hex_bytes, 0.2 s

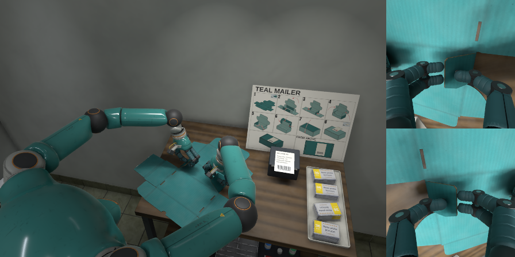R 40 959 784, -19 97 16, -74 -25 63, 16, tips 0 -15 127, 12 18 131, -12 18 131. L -72 958 878, 20 97 -16, -74 25 63, 15, tips 0 14 127, 12 -18 131, -12 -18 131. Base. Camera 1791, -4 65 76, 100 6 0

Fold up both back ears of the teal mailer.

7FF8389146D17FA803DC98007E481C8008008008008008007FD7CB90F93C7E780ADD780081B809800800800800800800800800800
